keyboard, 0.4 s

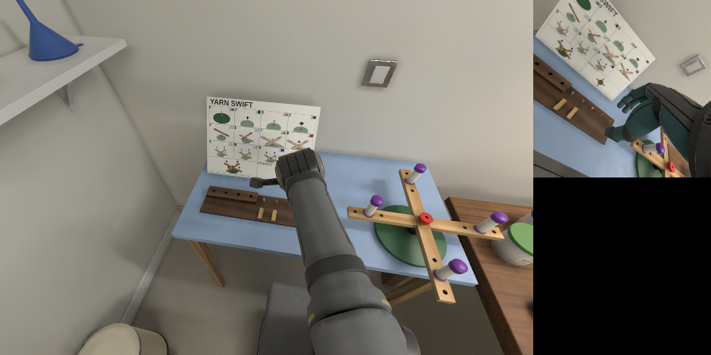R 67 441 332, 0 100 0, 26 0 97, 40, tips 13 13 105, 18 65 105, 3 66 106. Base. Camera 682, 0 76 65, 100 0 0

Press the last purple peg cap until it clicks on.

esc
